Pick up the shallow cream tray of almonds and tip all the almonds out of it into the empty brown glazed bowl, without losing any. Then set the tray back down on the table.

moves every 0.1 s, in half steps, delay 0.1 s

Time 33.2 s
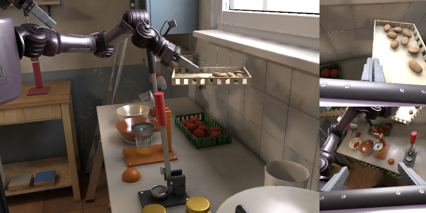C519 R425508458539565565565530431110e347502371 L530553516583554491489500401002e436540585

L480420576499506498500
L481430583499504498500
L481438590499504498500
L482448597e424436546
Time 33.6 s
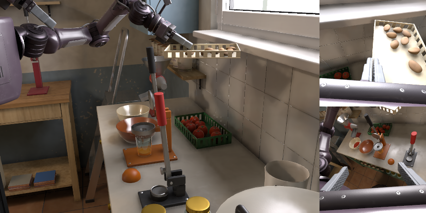C519 R425508458539565565565530431110e346502371 L527537533583554487484500401002e423527596

L481456603e418440538
L482468605499500498500
L481478606
L479490607
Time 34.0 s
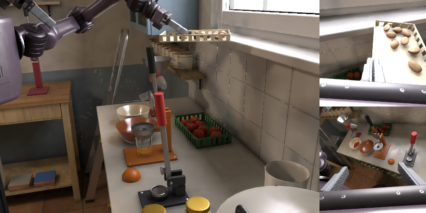C519 R424508458539565565565530431110e346502371 L524529556583554486483500401002e404515603

L479498607500500500500
L476510607
L474518606501500502500
L471526603501502502500e461504505
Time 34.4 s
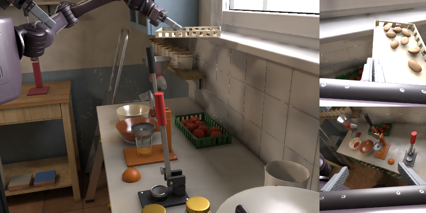C519 R425508458539565565565530431110e347502371 L520530580582555486483500402002e390512605

L467534598500502503500e465508504
L463544592501502504500e467506503
L458550586502504503500
L453556580502506503500
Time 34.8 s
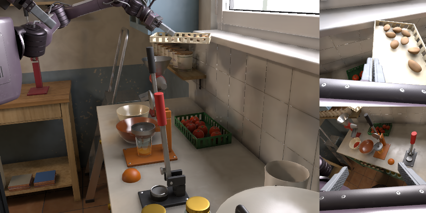C519 R425508458539565565565530430110e346502371 L514538600581557484481501402002e384513606

L446562574501508504500
L443566567501510504500
L438570558502510506500
L435574550504512505500
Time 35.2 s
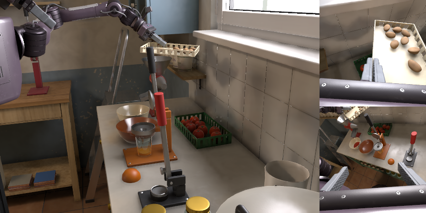C519 R425508458539565565565530430110e346502371 L502554618577561479473502404002e375515606

L432574543504514505500e480514500
L427574536502514506500
L423576532501516504500
L420576524502518503500
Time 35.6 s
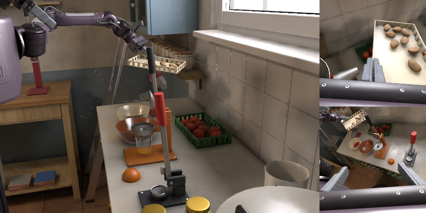C519 R425508458539565565565530431110e346502371 L488571627572564473463503407002e369517606

L419574520502518503500
L417572516504518505500
L415572515504520505500
L413572512502520503500
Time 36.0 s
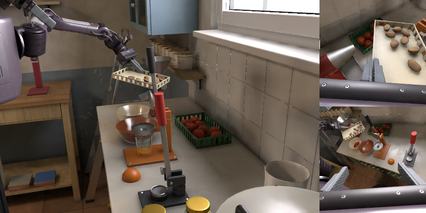C519 R425508458539565565565530430110e346502371 L470588632565567465450504414002e366517605

L416568509502520503500
L424558506502518503500
L437548503501514502500
L456532501501510502500
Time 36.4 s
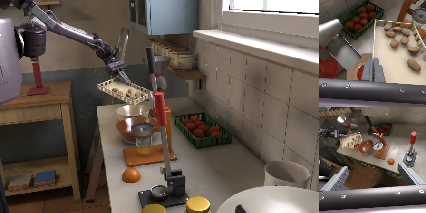C519 R425508458539565565565530430110e347502371 L453603634558570458437505422002e366518605

L473518501
L484506499498502501500
hold
hold
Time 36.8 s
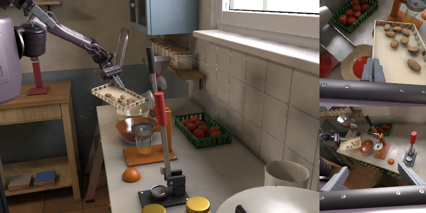C519 R425508458539565565565530430110e347502371 L448607635556570456435505424002e366518605

hold
L500494500501502502500
L503490500504502502500
L507486499506504505500
